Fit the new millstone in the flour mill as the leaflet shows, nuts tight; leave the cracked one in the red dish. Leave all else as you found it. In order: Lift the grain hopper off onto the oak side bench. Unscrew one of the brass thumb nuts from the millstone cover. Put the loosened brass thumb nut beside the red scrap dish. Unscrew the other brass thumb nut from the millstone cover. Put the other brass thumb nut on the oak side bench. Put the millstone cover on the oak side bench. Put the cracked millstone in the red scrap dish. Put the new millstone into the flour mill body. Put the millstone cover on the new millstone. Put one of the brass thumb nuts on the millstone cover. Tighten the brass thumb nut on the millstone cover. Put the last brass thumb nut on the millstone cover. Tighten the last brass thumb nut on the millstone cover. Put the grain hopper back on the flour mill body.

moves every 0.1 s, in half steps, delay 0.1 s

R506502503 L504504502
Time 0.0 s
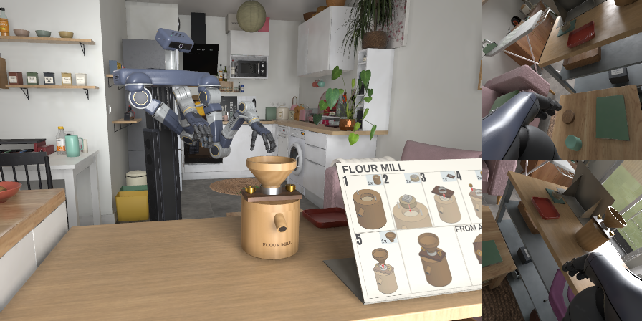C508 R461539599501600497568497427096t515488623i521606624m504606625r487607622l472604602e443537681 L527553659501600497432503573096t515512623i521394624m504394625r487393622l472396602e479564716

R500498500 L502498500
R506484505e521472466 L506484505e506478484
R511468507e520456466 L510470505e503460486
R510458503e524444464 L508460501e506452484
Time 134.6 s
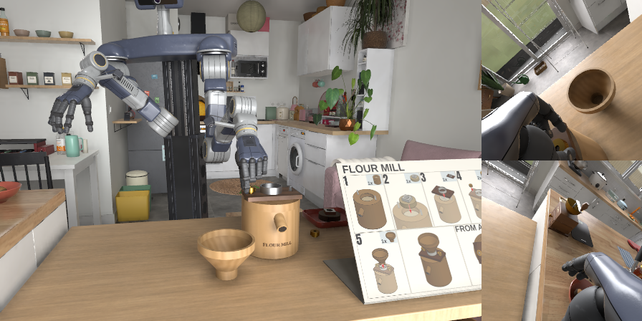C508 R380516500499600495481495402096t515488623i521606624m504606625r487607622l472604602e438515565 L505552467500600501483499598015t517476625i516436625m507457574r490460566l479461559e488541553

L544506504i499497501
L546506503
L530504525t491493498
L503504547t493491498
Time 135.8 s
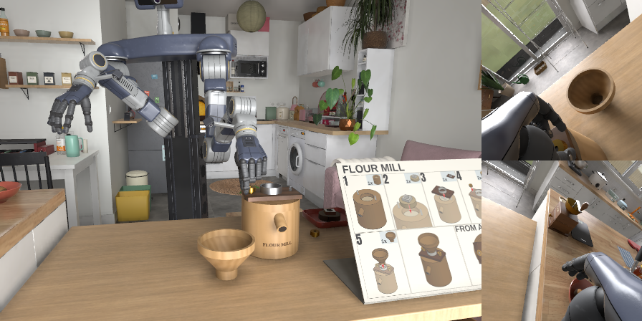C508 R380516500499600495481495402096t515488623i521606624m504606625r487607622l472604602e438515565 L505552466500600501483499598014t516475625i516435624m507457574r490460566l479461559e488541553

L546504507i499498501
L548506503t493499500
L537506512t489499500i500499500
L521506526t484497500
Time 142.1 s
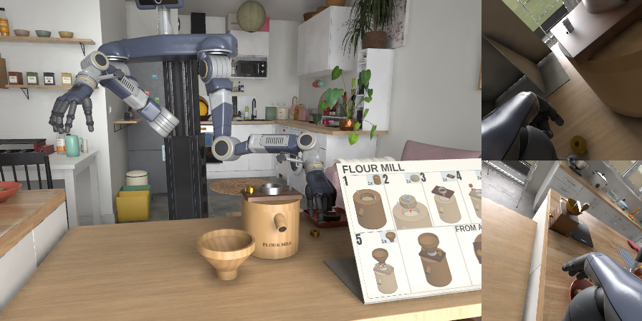C508 R381516500499600495481495402096t515488623i521606624m504606625r487607622l472604602e438515565 L558581492500600501482499598030t515484624i515422625m507457574r490460566l479461559e498541552

hold
L508512501t500496500i500504500
L508528501t500495500i500505500
L508544501t500495500i500505500
L510550503t500496500i500505500
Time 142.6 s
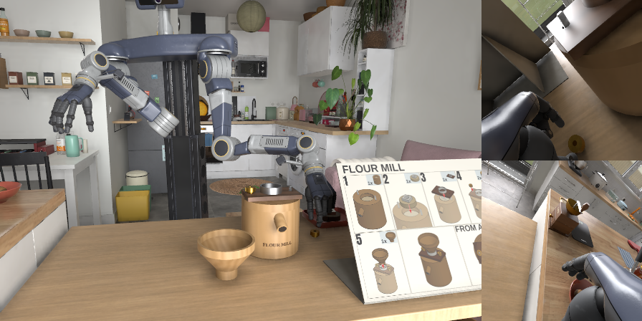C508 R381516500499600495481495402096t515488623i521606624m504606625r487607622l472604602e438515565 L558585492500600501482499598023t515480624i515427625m507457574r490460566l479461559e497541553

L510546503500498500500t500496500i500505500
L510540501t500496500i500505500
L508534501t500496500i500506500
L508524503t500496500i500506500
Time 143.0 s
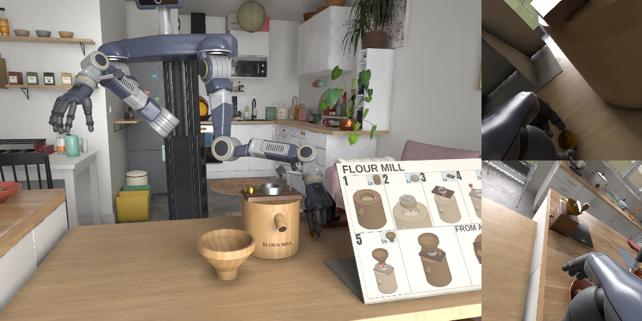C508 R381516500499600495481495402096t515488623i521606624m504606625r487607622l472604602e438515565 L559592492500600500482500598016t515475624i515432626m507457574r490460566l479461559e497541553

Lt500496500i500506500
Lt500496500i500501500
Lt500498499i501504499
Lt500493498i501509497m500500498r500500499l500500499
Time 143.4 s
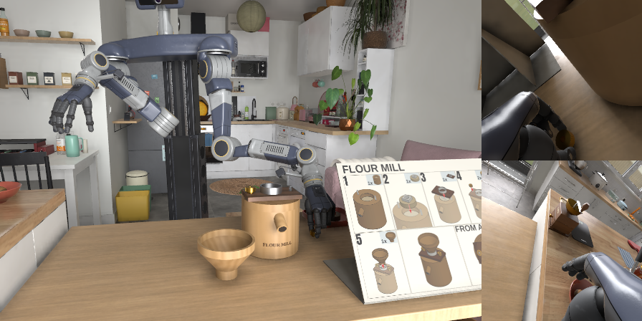C508 R381516500499600495481495402096t515488623i521606624m504606625r487607622l472604602e438515565 L558593493500600501482499598012t515473625i515435626m507457574r490460566l479461559e497541553

Lt501488497i502515496m500500497r500500497l501500497
Lt501486496i502515495m500500497
L510506501i502514496m500500497r500500497l501499497
L510490501t501485496m500500497r500500497l501499498
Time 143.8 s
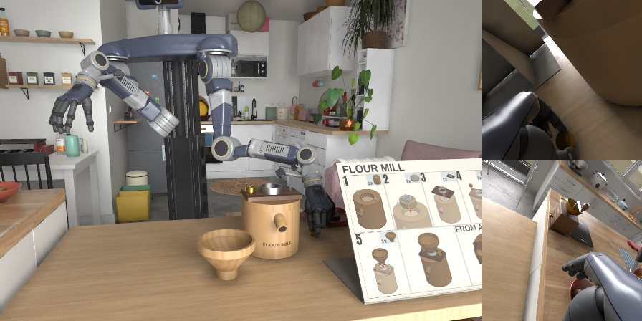C508 R381516500499600495481495402096t515488623i521606624m504606625r487607622l472604602e438515565 L558593493500600501482499598011t515473624i515437625m507457571r490460563l479461556e497541553

L508472499m500500497l500499498
L504450498m500500497r500500497l500500498
L498430496
L491416491m500500497r500499497l500499498
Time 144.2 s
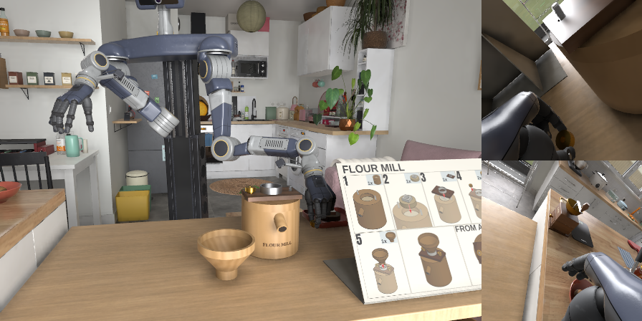C508 R381516500499600495481495402096t515488623i521606624m504606625r487607622l472604602e438515565 L557581492500600501482500598011t515472624i515437625m507457567r490460559l479460553e497541553

L487410489
L483408484t502486497m500500497l500499498
L480408480m500499498r499499498l500499499
L476410476
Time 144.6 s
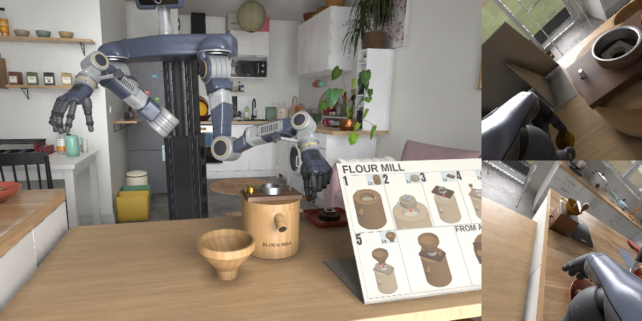C508 R381516500499600495481495402096t515488623i521606624m504606625r487607622l472604602e438515565 L552559489500600501481500598011t515472624i515437625m507456564r490459557l478459551e498540550

L469416469500502502500
L458434458m500499499r500498499
L449454451
L452480455
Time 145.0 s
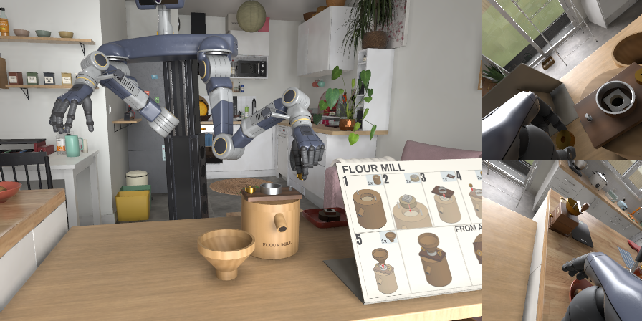C508 R381516500499600495481495402096t515488623i521606624m504606625r487607622l472604602e438515565 L542544480500600500482500598011t515472624i515437625m507455563r490457556l478458551e498538544

L465502464
L482522478
L495534489
L503526494
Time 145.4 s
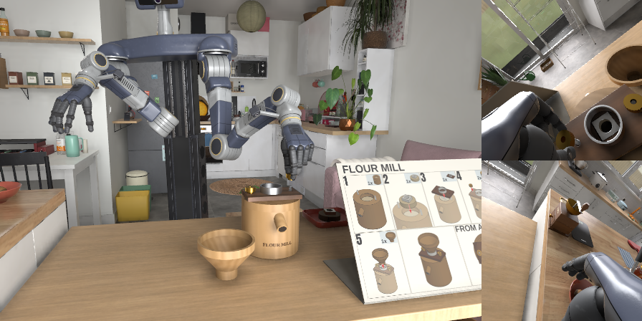C508 R381516500499600495481495402096t515488623i521606624m504606625r487607622l472604602e438515565 L536546476499600500482500598011t515472624i515437625m507455562r490457556l478458551e496539545

hold
hold
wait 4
L506504497
hold
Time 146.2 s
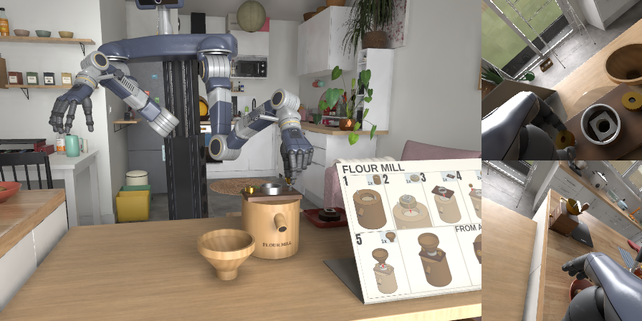C508 R381516500499600495481495402096t515488623i521606624m504606625r487607622l472604602e438515565 L536547475499600500482500598011t515472624i515437625m507455562r490457556l478458551e496539546

L506504499
hold
hold
L504508498
L504514498
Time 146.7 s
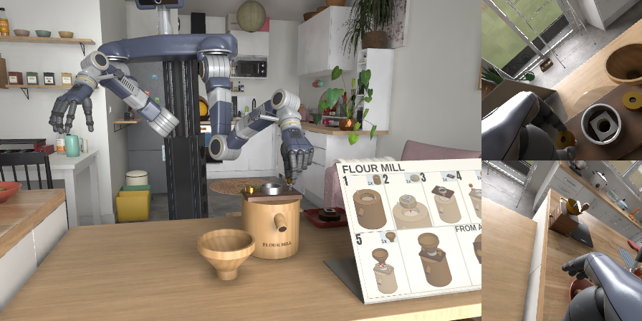C508 R381516500499600495481495402096t515488623i521606624m504606625r487607622l472604602e438515565 L536548475499600500482500598011t515472624i515437625m507455562r490457556l478458551e496539546

L504516498
L504516498
L504514498
L504516498
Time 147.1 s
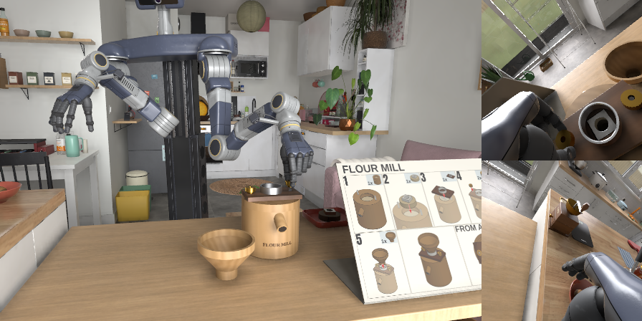C508 R381516500499600495481495402096t515488623i521606624m504606625r487607622l472604602e438515565 L536550475499600500482500598011t515472624i515437626m507455562r490457556l478458551e495539547

hold
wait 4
Lt501493498i501508498
Lt500499500i500500501
Lt500502500i500499500
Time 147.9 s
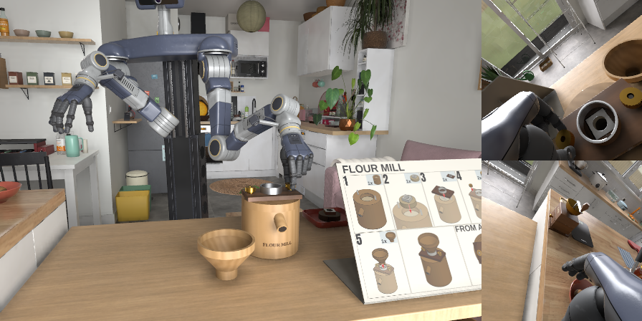C508 R381516500499600495481495402096t515488623i521606624m504606625r487607622l472604602e438515565 L536551475499600500482500598012t515472624i515435626m507455562r490457556l478458551e495540548

Lt500503500i500498499
L506506499t500503500i500498499
hold
Lt501500500
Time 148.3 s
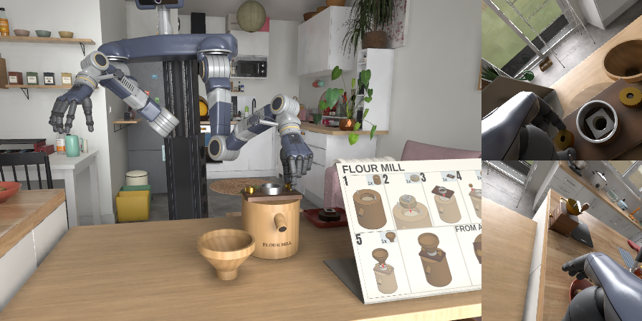C508 R381516500499600495481495402096t515488623i521606624m504606625r487607622l472604602e438515565 L536551475499600500482500598017t515475624i515432626m507455562r490457556l478458551e495540548

Lt500499500i500499500m500501505r500502504l501502502
L514504501502500498500m500502507r500501503l501503503
L528504505m499501508r500502507l500502505
L531504515m499502504r500500504
L519502534500498500500i500501500m500501503r500500502l500500503
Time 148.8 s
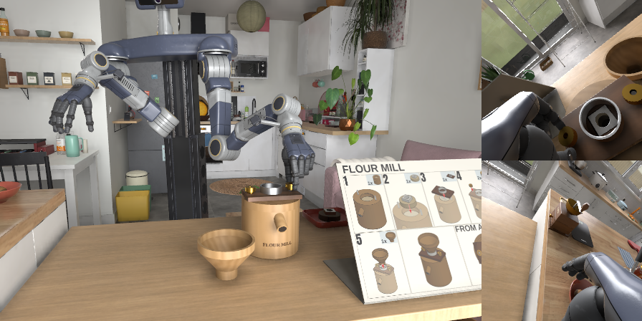C508 R381516500499600495481495402096t515488623i521606624m504606625r487607622l472604602e438515565 L539551476500600501482500598015t515474624i515431626m506457570r490459561l478461555e496539547

L499502528m500500502r500500502
L480502496l501500502
L464504482m500499502r500500502
L448504493i501504499r500500502l500500502
